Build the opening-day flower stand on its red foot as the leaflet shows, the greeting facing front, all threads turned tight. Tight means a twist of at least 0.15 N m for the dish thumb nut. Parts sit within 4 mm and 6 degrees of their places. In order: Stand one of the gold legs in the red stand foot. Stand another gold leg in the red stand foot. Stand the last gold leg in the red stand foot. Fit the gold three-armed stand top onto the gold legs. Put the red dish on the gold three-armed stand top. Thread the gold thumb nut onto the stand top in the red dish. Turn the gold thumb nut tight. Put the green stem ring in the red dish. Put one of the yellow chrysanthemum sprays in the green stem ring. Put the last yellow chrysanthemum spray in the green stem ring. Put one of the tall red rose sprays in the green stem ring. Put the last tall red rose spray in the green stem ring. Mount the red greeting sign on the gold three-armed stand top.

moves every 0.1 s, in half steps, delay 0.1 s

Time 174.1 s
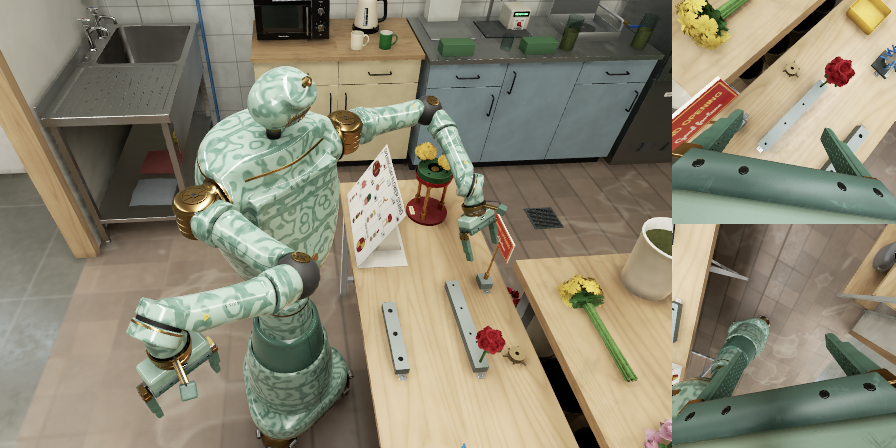C545 R442708345500600501431501427110e488681392 L621762479531587462422500437108e580691562

L508524398500498497500e538514400
L508526398
L510524399
L509528400
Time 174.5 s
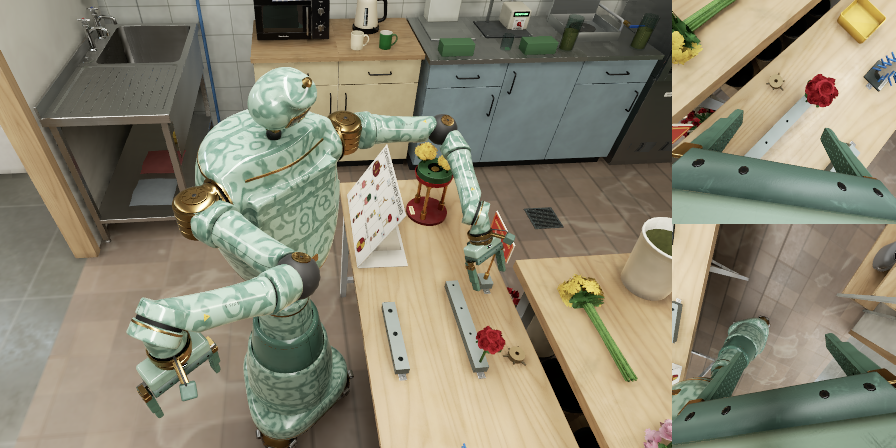C545 R442708344500600501431501427110e488681392 L622768456532587462423500436108e587695540

L510532402
L510538405
L508548416500498500500
L506562436
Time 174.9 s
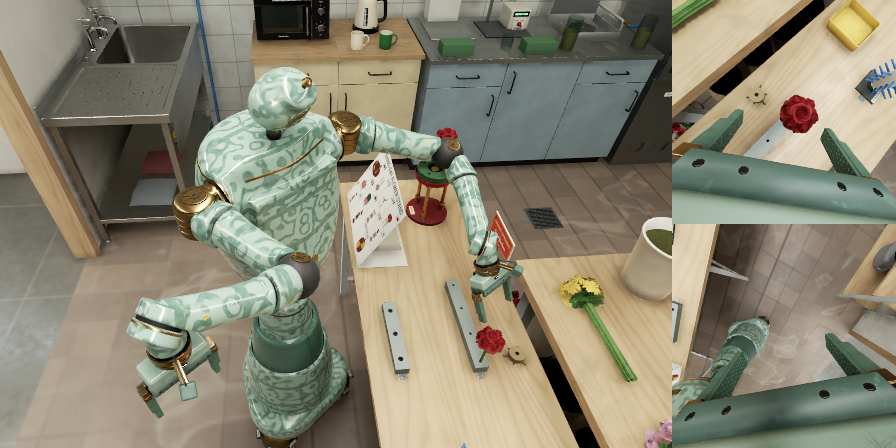C545 R442708344500600501431501427110e488681392 L624778433531587462423500436108e586702518

L505566461
L504564487
L504560501
L503554505e483528480
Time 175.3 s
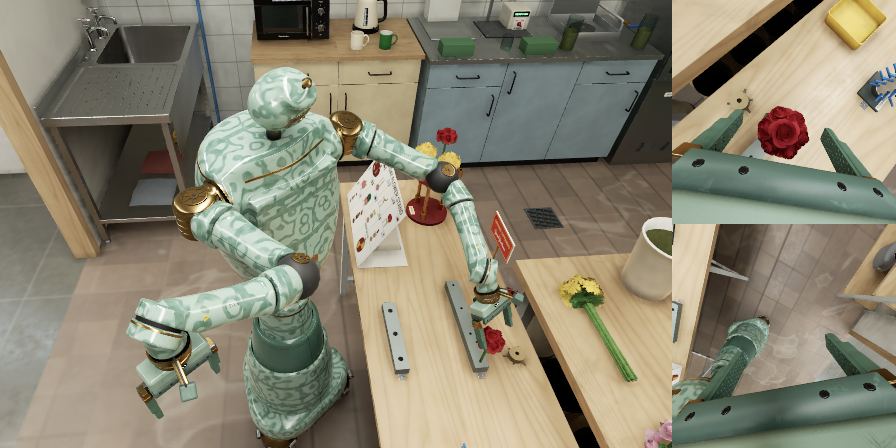C545 R442708344500600501431501427110e488681392 L624792427531587462424500435108e581712508

L502540504e488518484
L500520503
hold
hold
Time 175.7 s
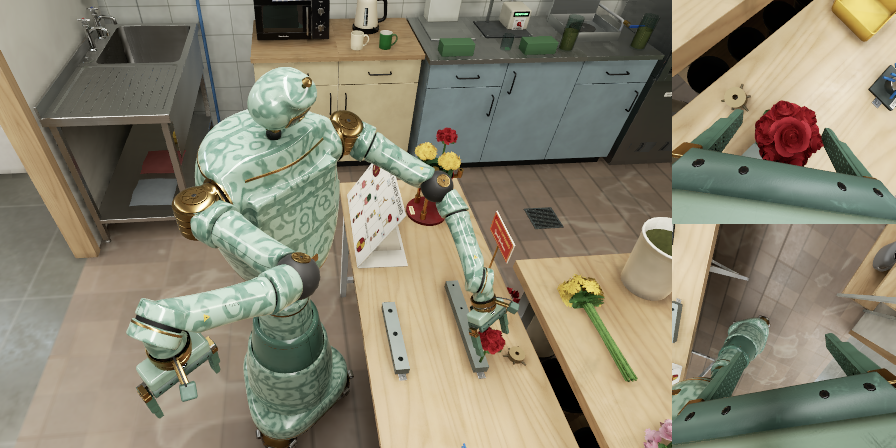C545 R442708344500600501431501427110e488681391 L624798428532587462424500435108e579714506

hold
L501498501
L499498499500500500479
L491496495
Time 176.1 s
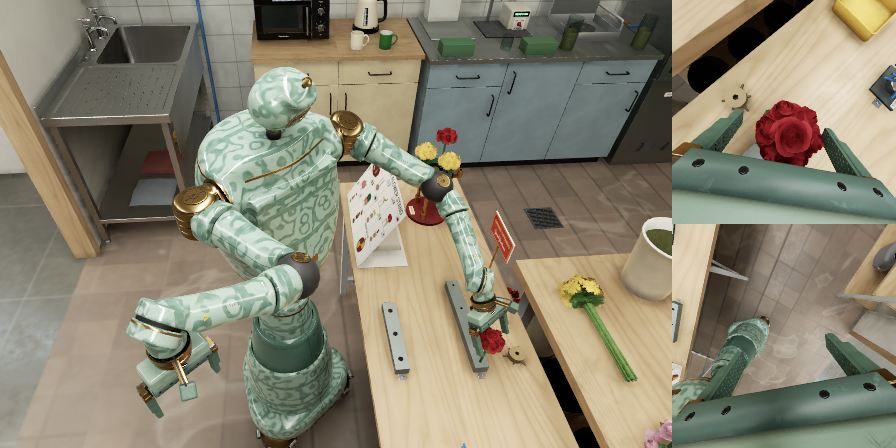C545 R442708344500600501431501427110e488681391 L624798428532587462424500435097e579714506

L488496492
L493498496
hold
hold
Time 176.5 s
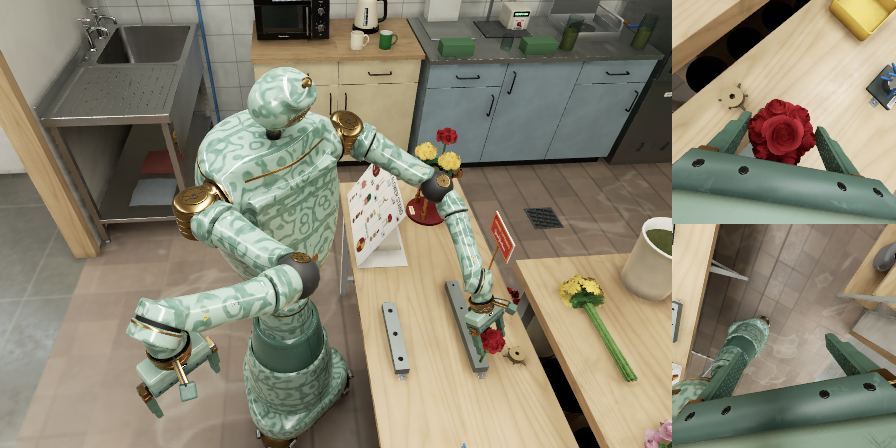C545 R442708344500600501431501427110e488681391 L622797426532587462424500435087e579714505

hold
hold
L499498501500500500497
hold
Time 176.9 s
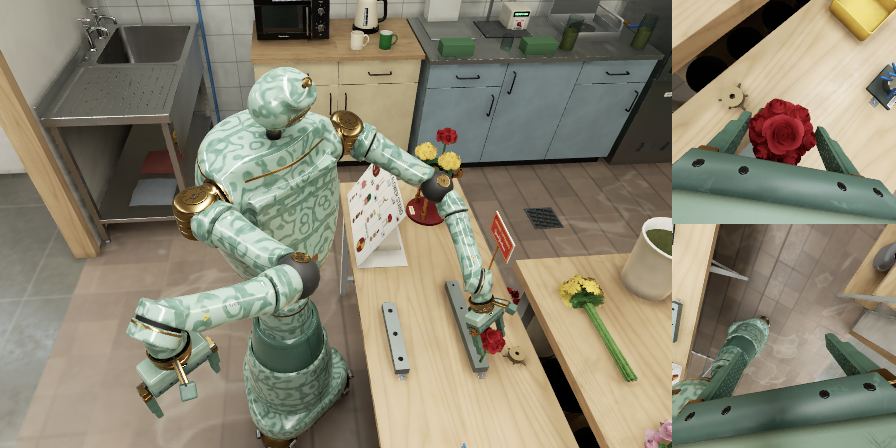C545 R442708344500600501431501427110e488681391 L622797427532587462424500435085e580714505

L500498500499500499497
hold
L499500501500500500497
hold
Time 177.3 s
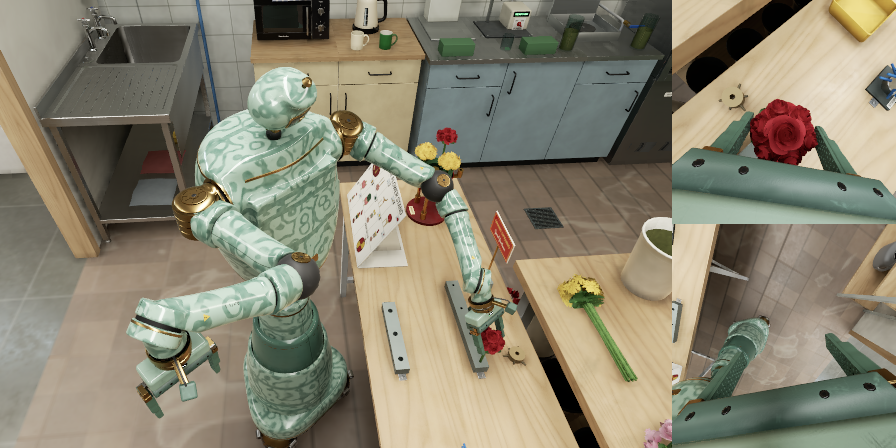C545 R442708344500600501431501427110e488681391 L623797427532587462424500435080e580714506

hold
L500500500500500500497
hold
hold
L500486500501500499497
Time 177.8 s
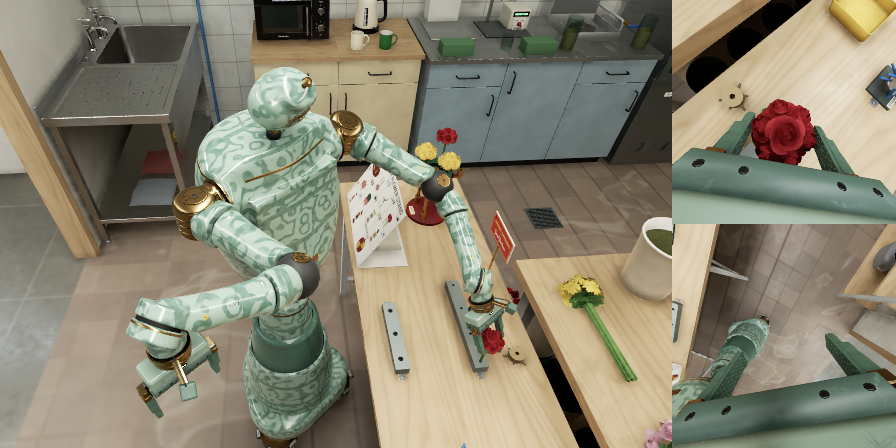C545 R442708344500600501431501427110e488681391 L623797427532587462424500435077e580714506

L500460500
L498438511500494500500
L494426537499484501497
L492428563499476501500
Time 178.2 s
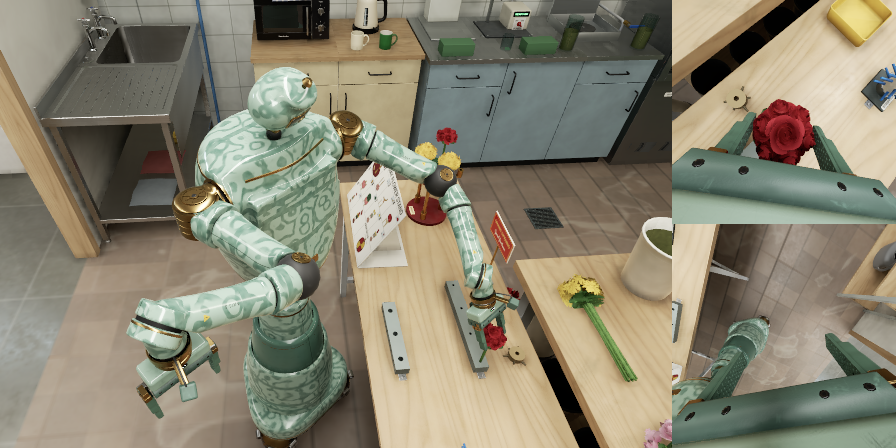C545 R442708344500600501431501427110e488681391 L622788428534587463426500433075e584707513

L489440584500472500500
L486452597500470500497e515460586
L486458603500468500500
L485464604501468501500
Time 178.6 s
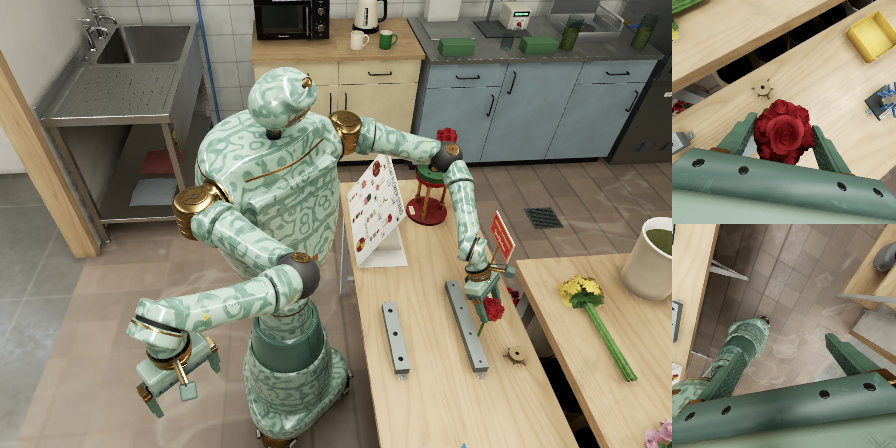C545 R442708344500600501431501427110e488681391 L620774450542586472444500417072e587698531

L483468606501468501497
L483470606500468500500
L483470609500468500500
L483470609499470501500
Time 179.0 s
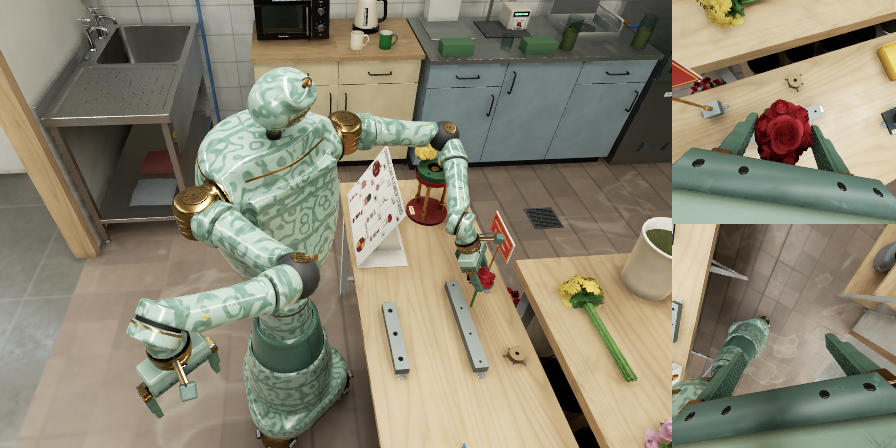C545 R442708344500600501431501427110e488681391 L617768469547586481462500407070e585694550

L483470609500470503497
L483470609501468501500
L482470607500468500500
L482470607500468500500
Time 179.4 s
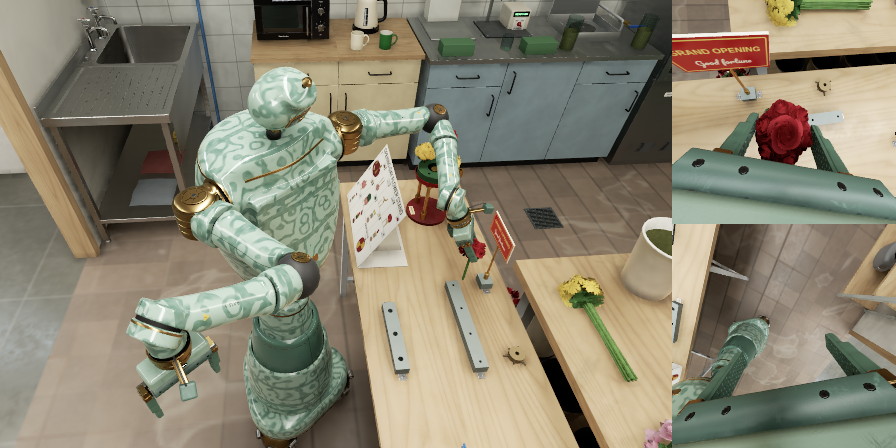C545 R442708345500600501431501427110e488681391 L614762493549587491484499401068e577691568

L482470607501468501497
L482470607501468501500
L482470607500468500500
L482470607500468500500
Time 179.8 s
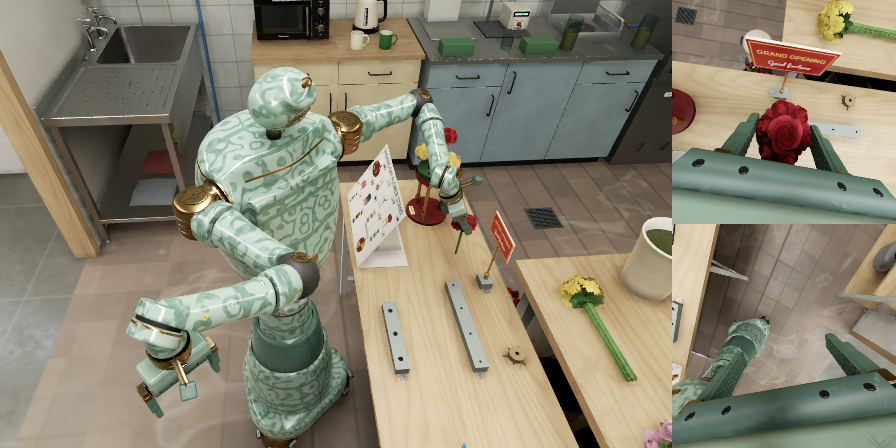C545 R442708345500600501431501427110e488681391 L611755516550587502507499400067e565688584

L481470609501468501500e427494561
L482470610501468501497e422498557
L482470607500468500500e418496553
L480470606500468500500e419492543
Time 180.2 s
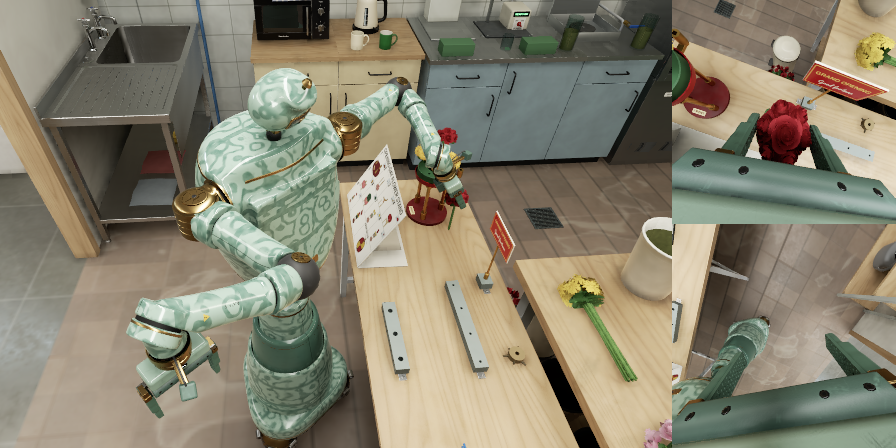C545 R442708344500600501431501427110e488680391 L607748539548587514530499405066e548686597

L479470607501468501500e421492537
L482470607501470501500e424494528
L483470606500470500500e426492523
L480472606500468500500e426496520
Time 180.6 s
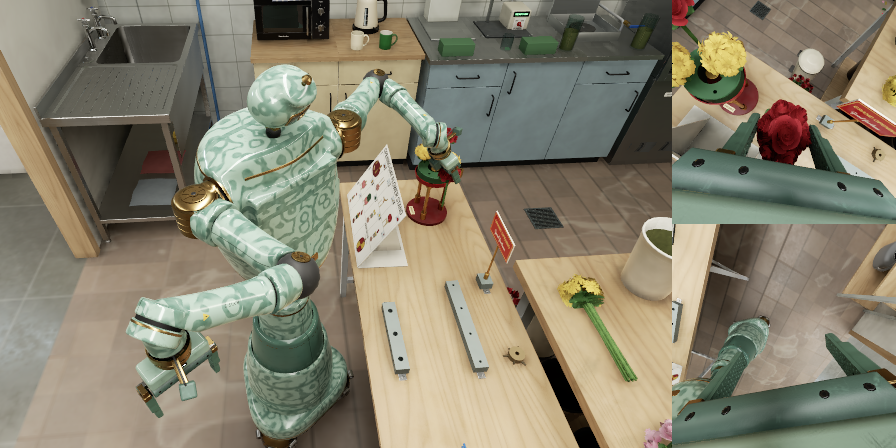C545 R442708345500600501431501427110e488681392 L603742562543587524551499414065e531685604

L480470606501468499500e436496512
L480472606503470500500e440494510
L479474605501470501500e449494506
L481482593500472500500e456496504
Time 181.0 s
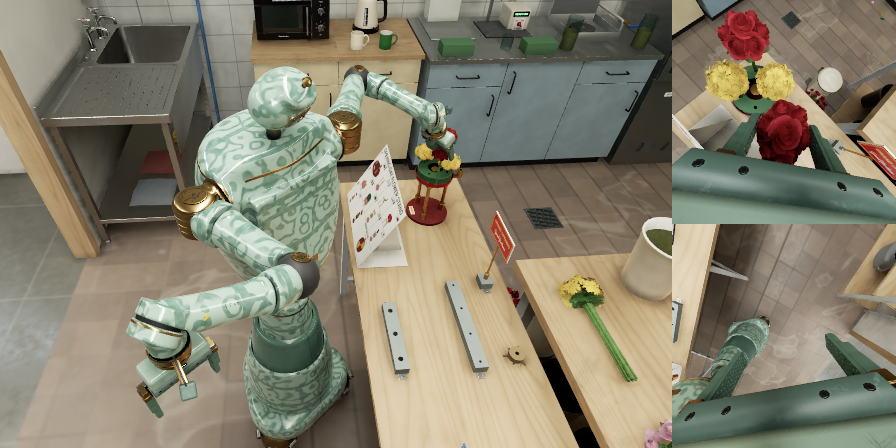C545 R442708345500600501431501427110e488681391 L599735588535587535571499430065e517684607

L485492570500480500500e472498502
L491498543501488501500e486500501
L497502519501494501500
hold
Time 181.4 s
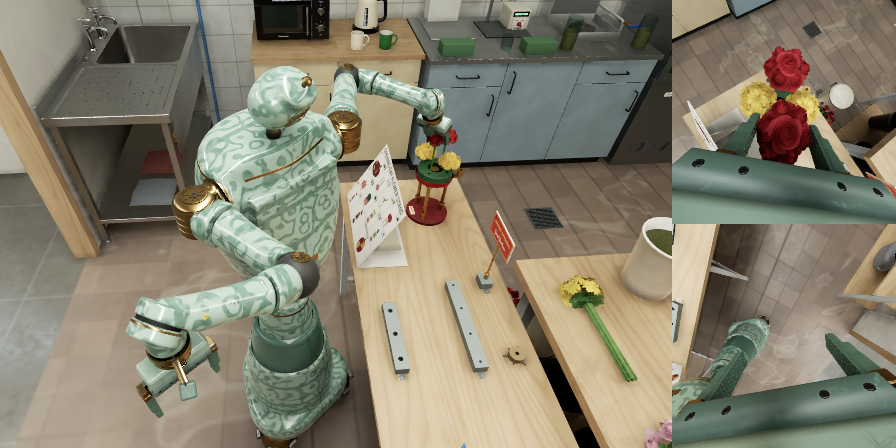C545 R442708345500600501431501427110e488681391 L597734599531587538578499438065e513684607

L500498500501500499500
hold
hold
L499510501
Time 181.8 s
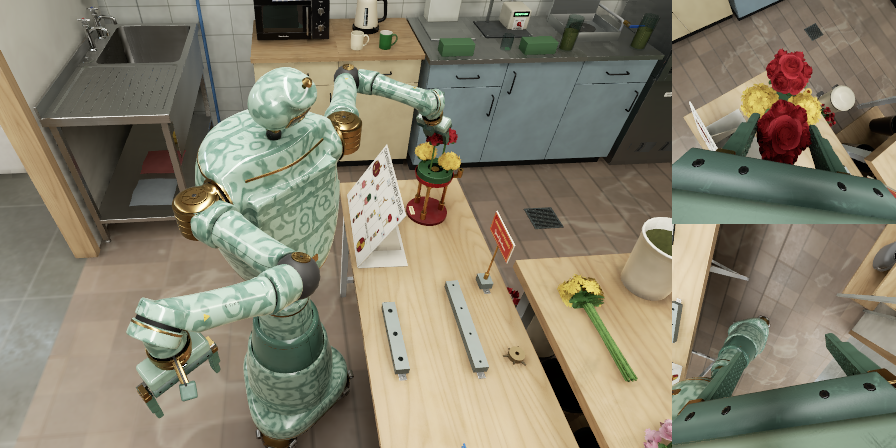C545 R442708345500600501431501427110e488681391 L597734599532587539578499438065e513684607

L499518504
L502516504
L501514501
L500514500
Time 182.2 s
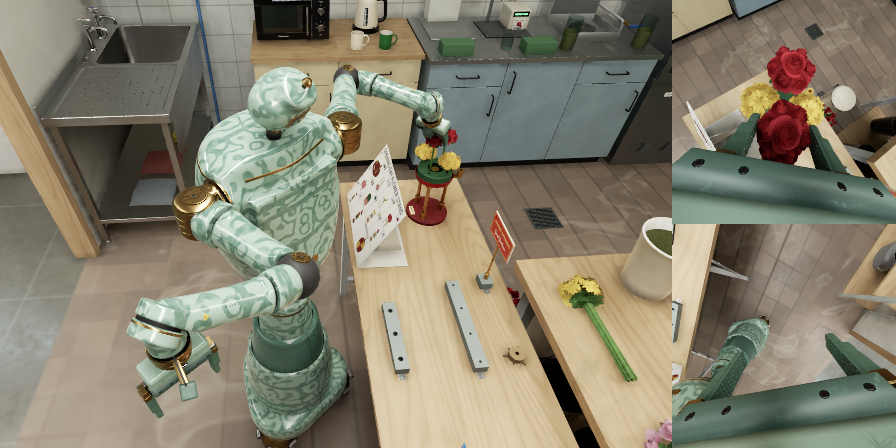C545 R442708345500600501431501427110e488681391 L597738600532587539578499438065e513685607

L499518499
L499528499
L499536501e500520500
L499534501
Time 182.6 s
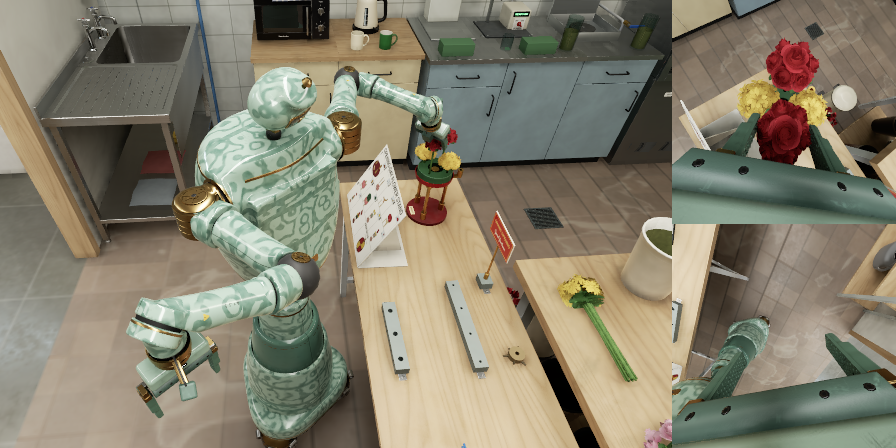C545 R442708345500600501431501427110e488681391 L597744600532587539578499438065e514687607

L499524499
L499512499
hold
hold
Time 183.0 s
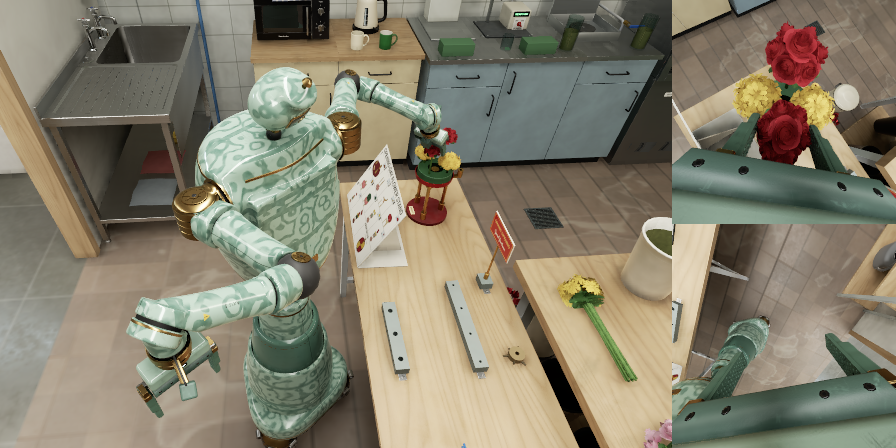C545 R442708344500600501431501427110e488681391 L597747599532587539578499438065e514689607

hold
hold
L500502500500500500539
hold
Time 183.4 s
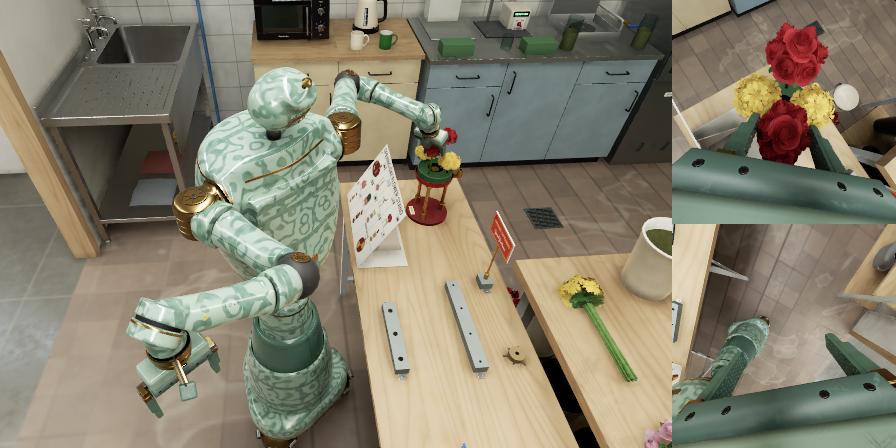C545 R442708345500600501431501427110e488681391 L597748599532587539578499438086e514689607

hold
hold
L500494500
L500470500
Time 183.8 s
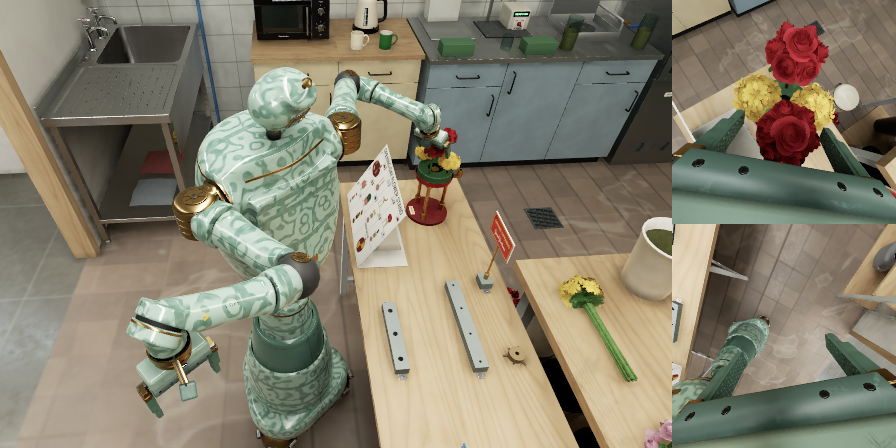C545 R442708345500600501431501427110e488681391 L597747599532587539578499438104e514689607

L500446500e497482500
L500436497500504503500e497482500
L504440493500512506497
L513454479502522510500
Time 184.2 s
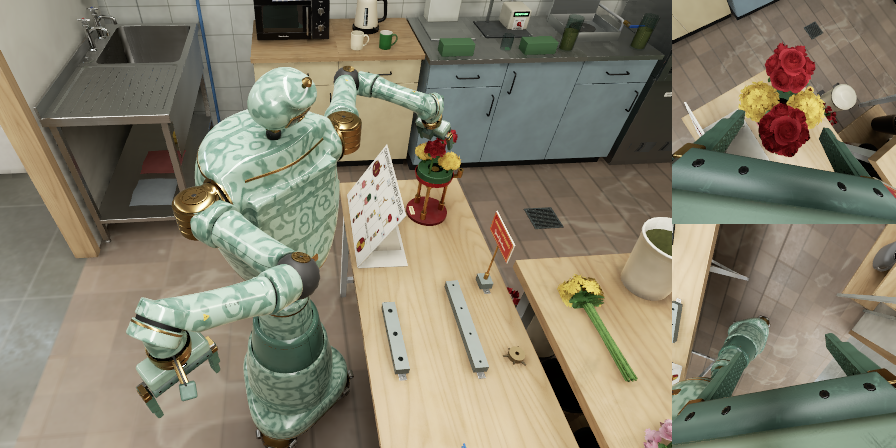C545 R442708345500600501431501427110e488681391 L597735599532587537576501435101e513684607

L522472463502528513497
L529486453504532514500e544492496
L530494452504534514497e544500496
L528502450504534514500e545502495
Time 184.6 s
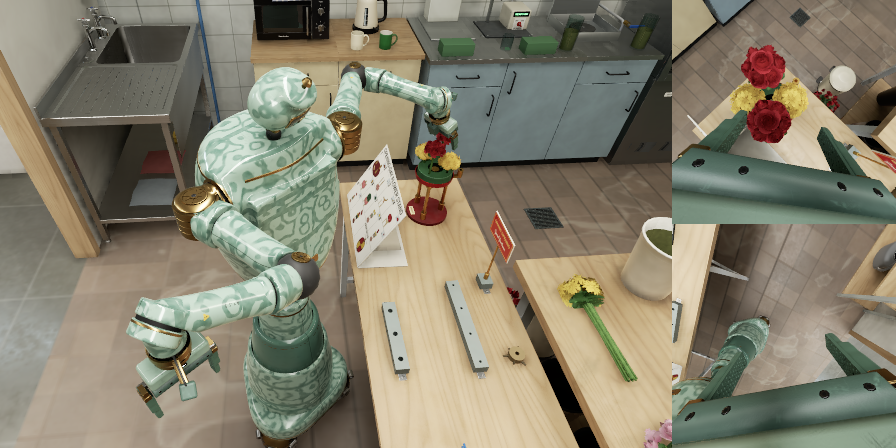C545 R442708344500600501431501427110e488681391 L604731588531590532555510417095e522682606

L528504450504532514497e546500493
L528506450504532514500e549502490
L528508450504534514497
L527508452504534514500
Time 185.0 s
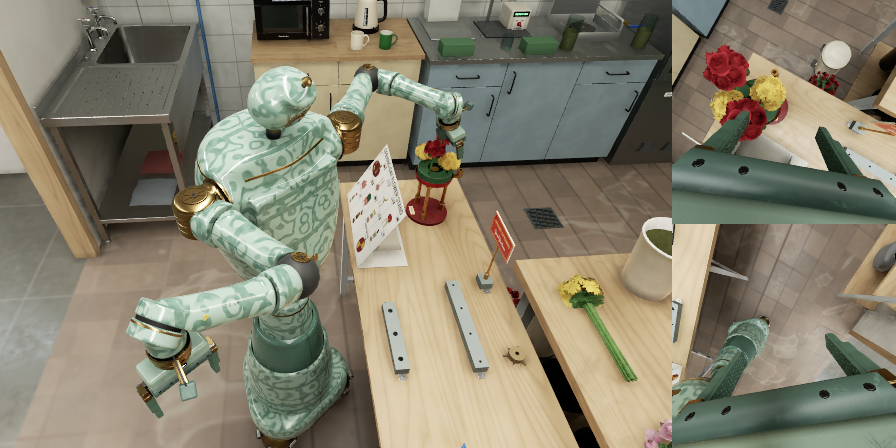C545 R442708345500600501431501427110e488681392 L609733578529592528534517408089e533682604

L527508452504534514497
L527510452502532513500
L527512452502532513497
L527512452504534514500e550512477
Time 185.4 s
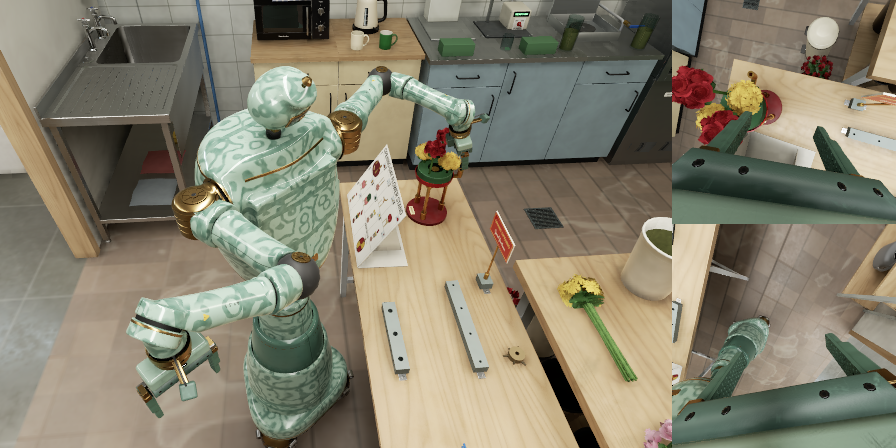C545 R442708345500600501431501427110e488681392 L615735568525594523508522403083e543682599

L527510452504534514497
L526510453504532514500
L526512453504532514497
L526512453502534513500
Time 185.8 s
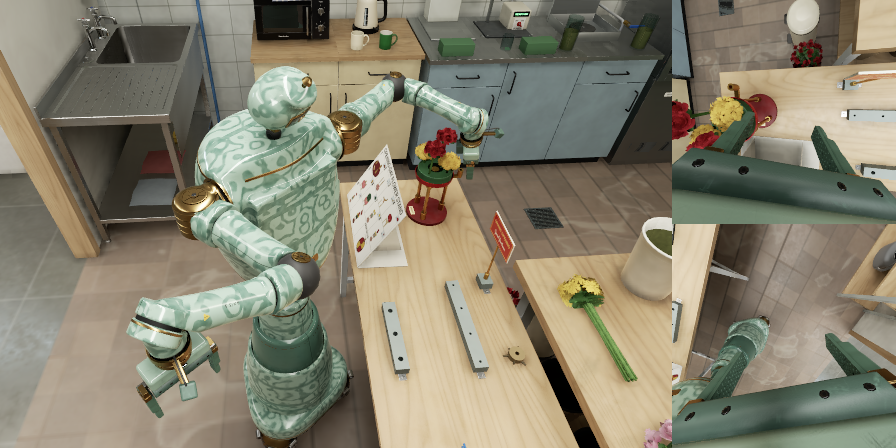C545 R442708345500600501431501427110e488681392 L621738556520596520478524406077e554684593

L527510452503534511497
L526510453504532514500
L526510453504532514497
L526512453504534514500
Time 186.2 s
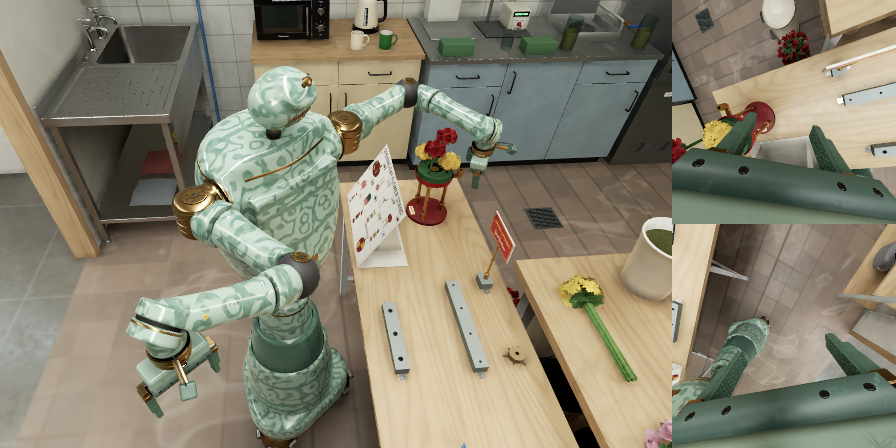C545 R442708345500600501431501427110e488681392 L627741545514597518452523415071e564685585

L526512453504534514500
L526510453502534513500
L526510453502532513500
L526512453505532512500
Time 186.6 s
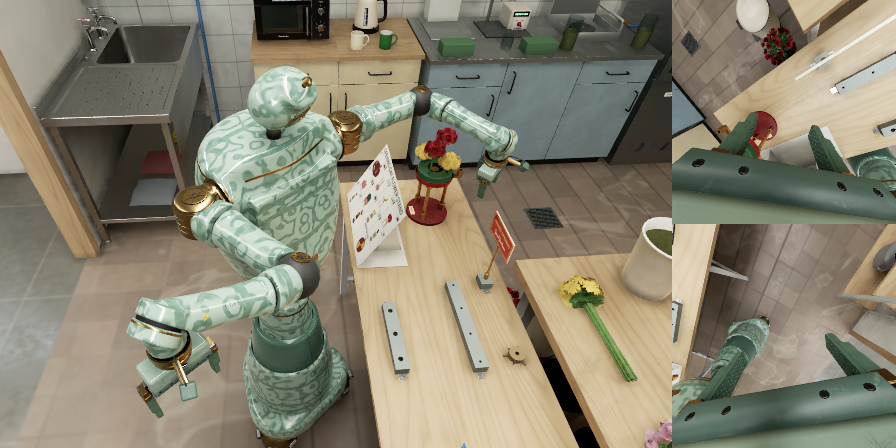C545 R442708345500600501431501427110e488681392 L632743536509598518433519428071e573687575

L526514453505534512500
L524514455504534514500
L526516456504532514500
L526518456502532513500
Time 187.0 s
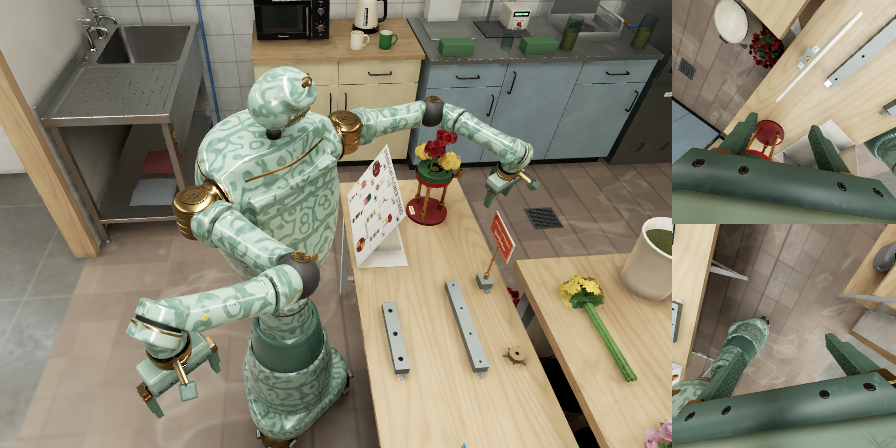C545 R442708345500600501431501427110e488681392 L637747526503598519415513448071e581689563

L525518458503534511500
L525520458505534512500e525508433
L522526461504532514500
L518532468502532513500
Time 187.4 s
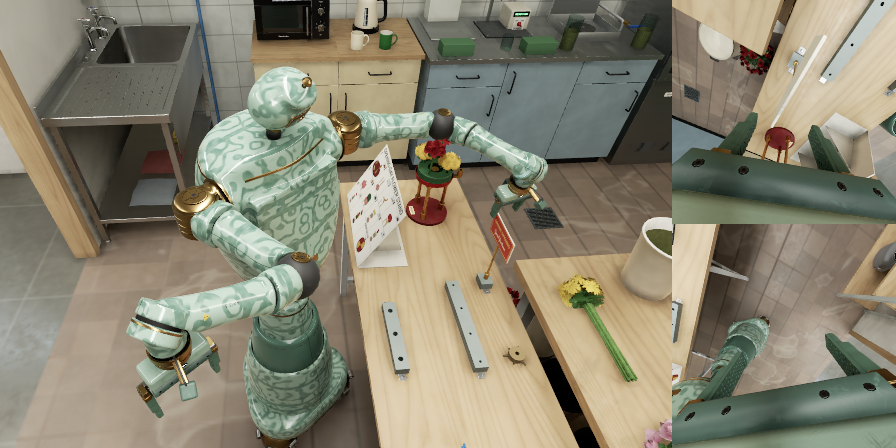C545 R442708344500600501431501427110e488681392 L643752516498598522404504472071e586692548

L514542478503530511500
L508550488503520505500
L500556497
L499554501
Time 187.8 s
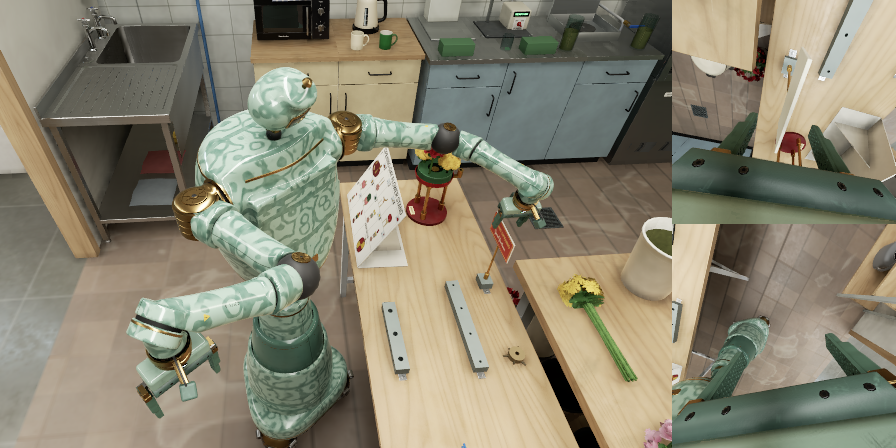C545 R442708344500600501431501427110e488681391 L644764513496597524401499486071e587697540

L500546503
L500526500
L500508500
hold
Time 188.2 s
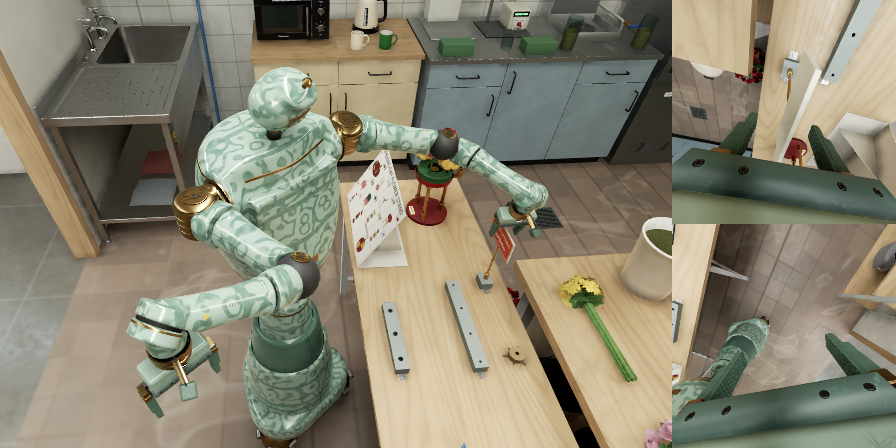C545 R442708344500600501431501427110e488681391 L645769513496597524401500486071e587700538

hold
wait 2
L496498496497504500500
L493496493496506499500
L494498495
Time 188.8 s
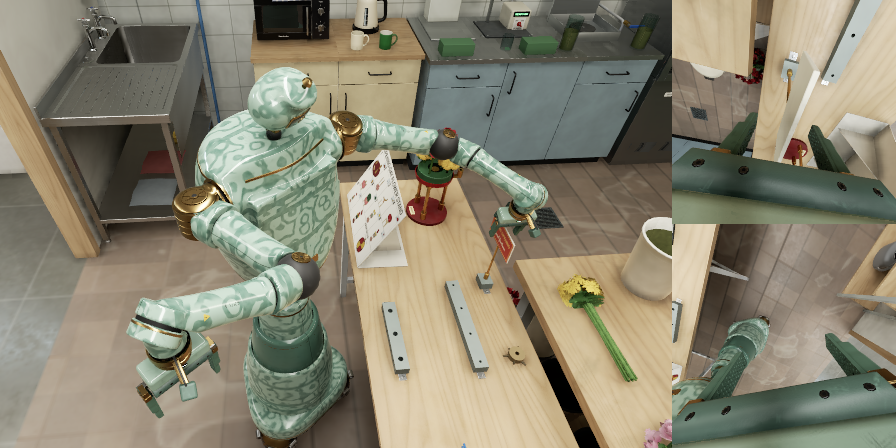C545 R442708344500600501431501427110e488681391 L644769513497597523401500488071e586700540

L497498497500502500500
L499500499
hold
L499500501500500500460
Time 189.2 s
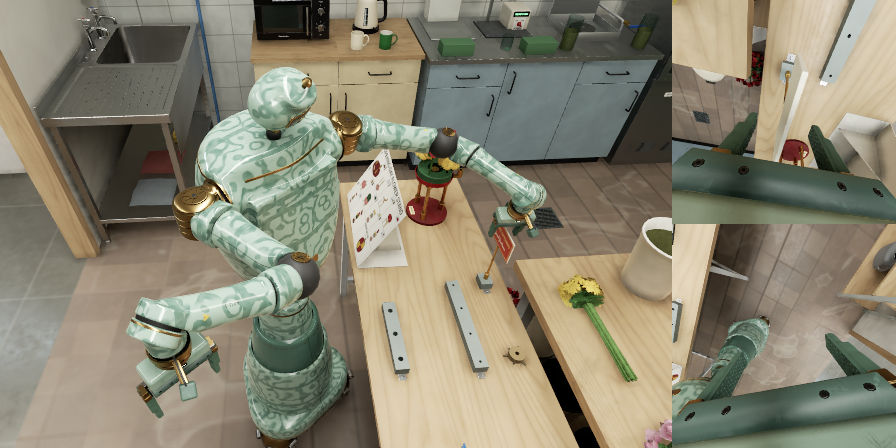C545 R442708344500600501431501427110e488681391 L644769512497597523401500489071e586700540

L499498501500500500460
L500498500500500500460
L500498500500500500469
hold
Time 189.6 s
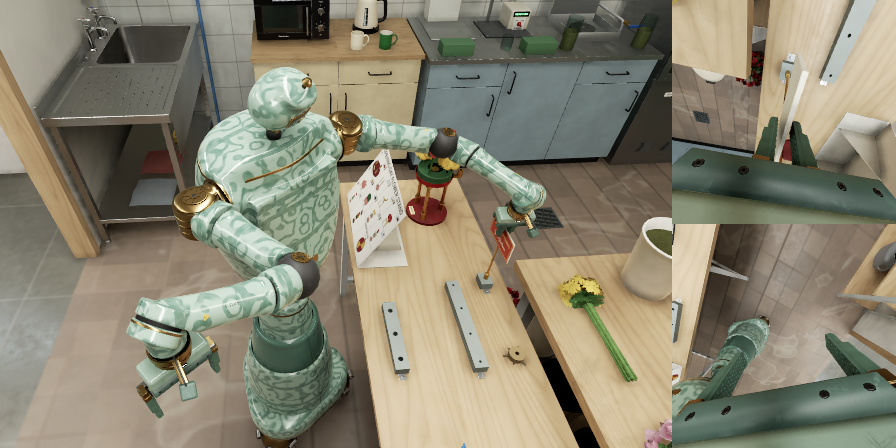C545 R442708344500600501431501427110e488681391 L644769512497597523401500490004e586700540

hold
L499494501
L500470500
L499444504
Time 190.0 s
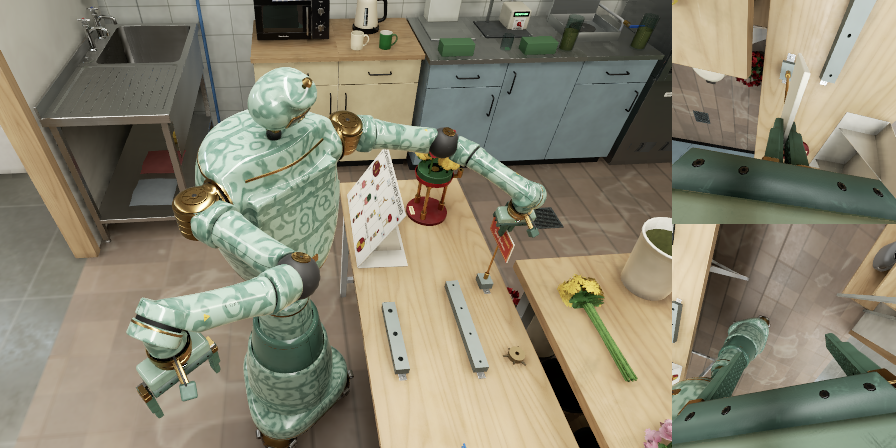C545 R442708345500600501431501427110e488681391 L644766512498597523401500490004e586699541

L494426527
L489420554
L487428577499498501500
L487438590
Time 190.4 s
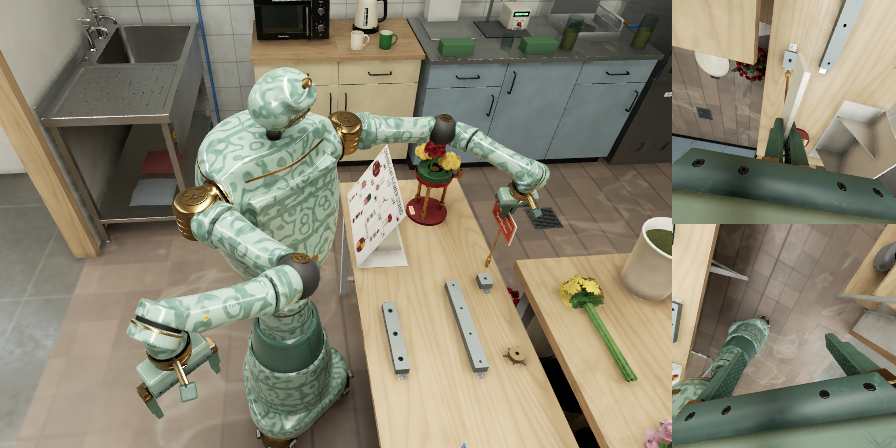C545 R442708344500600501431501427110e488681391 L642750522498598522401500489004e585692552

L486446597
L484450599
L483452600
L483454600
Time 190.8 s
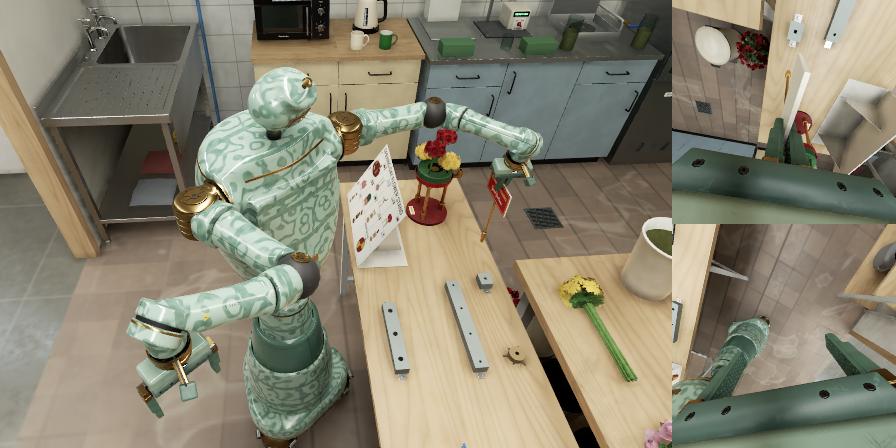C545 R442708344500600501431501427110e488681391 L639738546498598522401500489004e578688568

L483456600
L484456599500498500500
L484456599
L484456601
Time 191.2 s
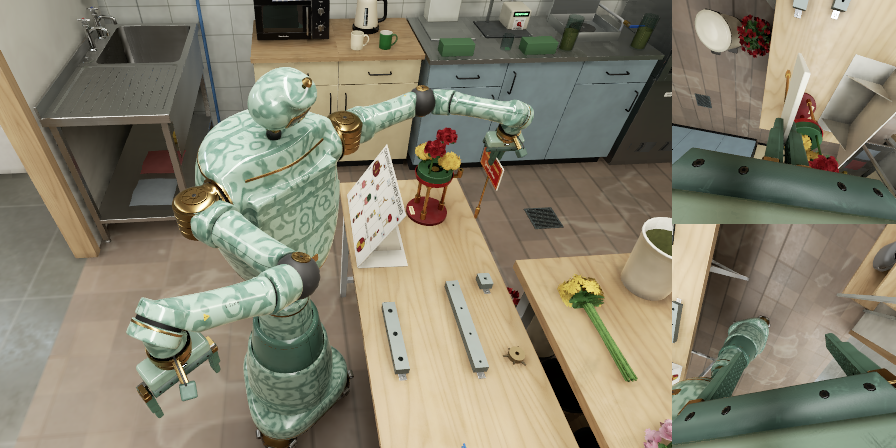C545 R442708345500600501431501427110e488681391 L636730565498598522401500488004e570685579

L483456600
L484456599
L484456599
L486456600501498501500
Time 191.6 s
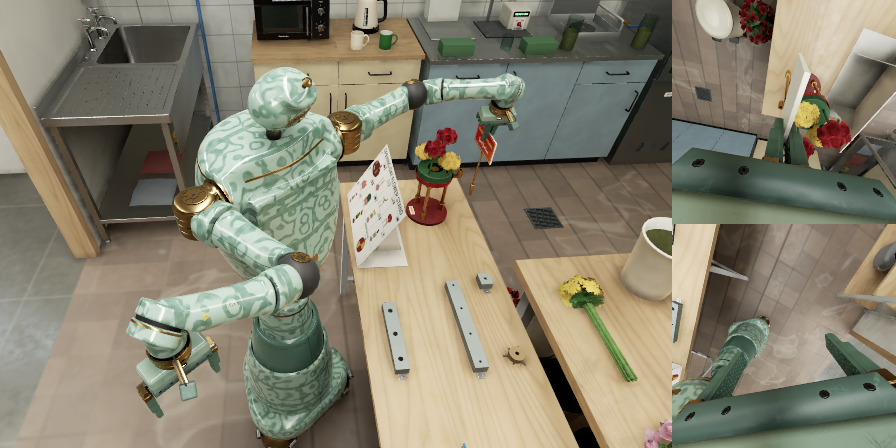C545 R442708345500600501431501427110e488681391 L633720587498598522401500488004e565684585

L486458600
L486462597
L488474583
L491488561
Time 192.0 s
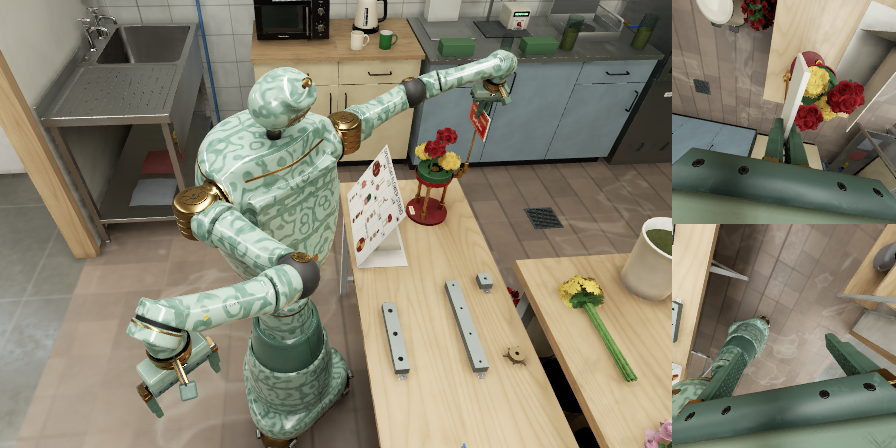C545 R442708345500600501431501427110e488681391 L631713608497598521401500488004e565683585

L495496533
hold
hold
hold
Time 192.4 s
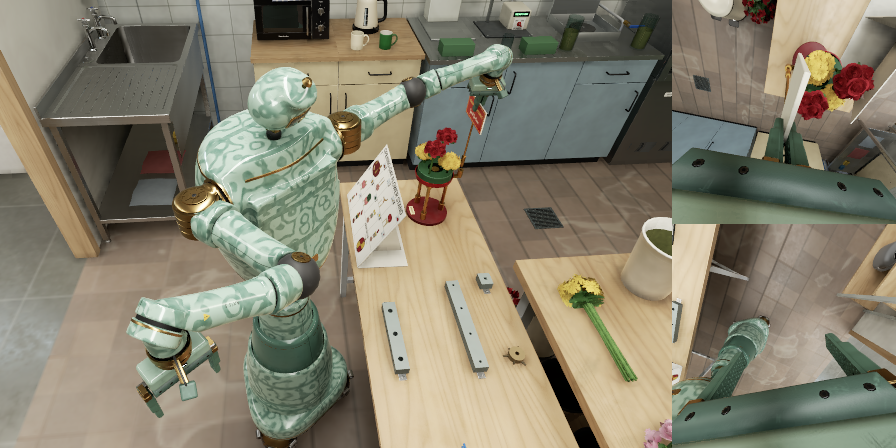C545 R442708344500600501431501427110e488681391 L630712612497597522401500488004e565683585

hold
hold
L500498500
L500496500
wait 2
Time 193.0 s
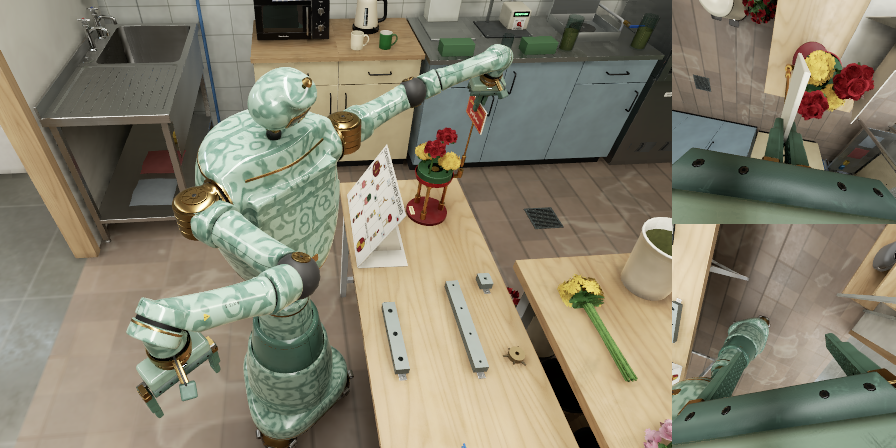C545 R442708345500600501431501427110e488681391 L630712612497597522401500488004e565683584

hold
L498506496501500499500
L497514492
L497514495
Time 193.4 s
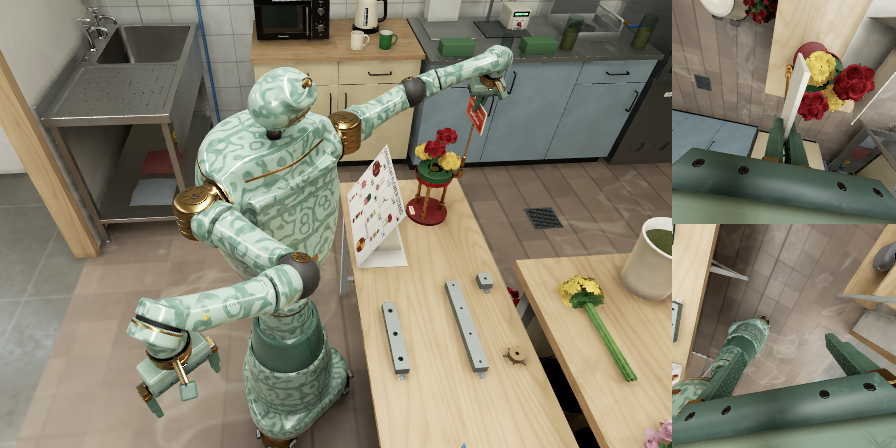C545 R442708345500600501431501427110e488681391 L630714611498597523401501488004e563683586

L499508499500500500500
L499504499
hold
hold
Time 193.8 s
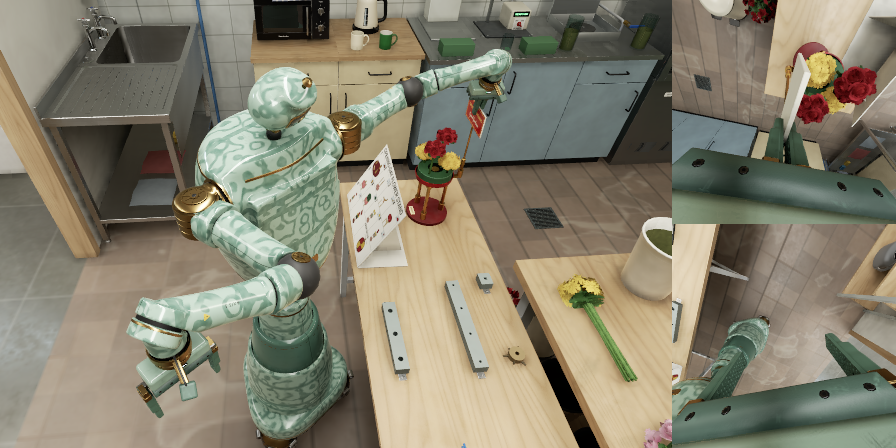C545 R442708345500600501431501427110e488681391 L630715611498597523401501488004e562683587

hold
hold
L501500501
L500502503
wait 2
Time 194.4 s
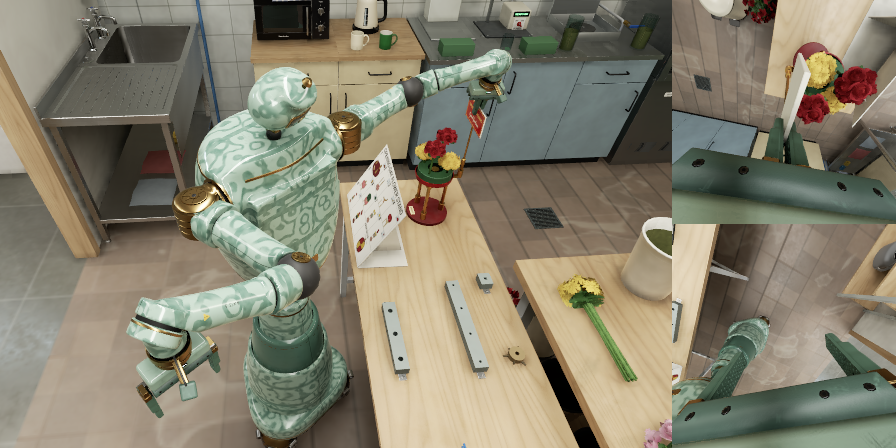C545 R442708345500600501431501427110e488681391 L630716611498597523401501488004e563683587

L500506500
L500512500
hold
L497502500
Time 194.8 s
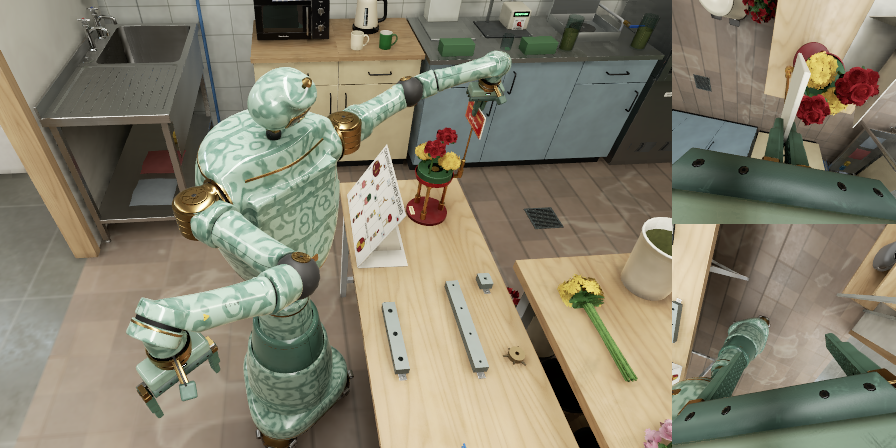C545 R442708345500600501431501427110e488681391 L630717611498597523401501488004e562683587

hold
hold
L500498500
hold
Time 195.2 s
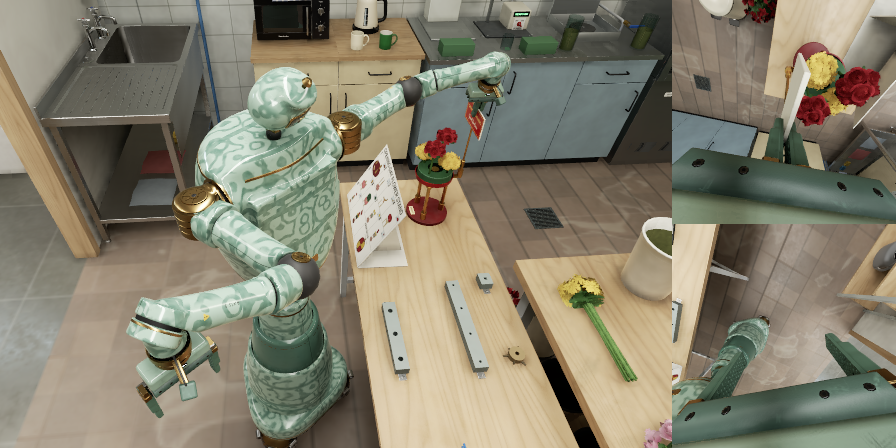C545 R442708345500600501431501427110e488681391 L630717611498597523401501488004e562683587

hold
L500510500
L497520500
L497520500
